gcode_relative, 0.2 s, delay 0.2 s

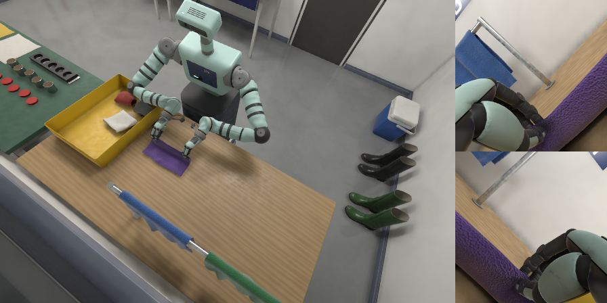R 512 -44 857, 54 -3 -84, 84 -4 54, 0, tips 13 35 103, 18 48 105, 4 48 104. L 521 151 853, 53 -4 -85, -85 4 -53, 1, tips 13 -36 102, 18 -50 105, 4 -50 105. Base. Camera 954 525 1832, -50 -17 -85, -47 88 10

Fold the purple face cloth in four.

T1 G91 G1 X0.0 Y0.0 Z0.0 A0.0 B0.0 C0.0 S0.0
T2 G91 G1 X0.0 Y-0.4 Z0.1 A0.0 B0.0 C0.0 S0.0
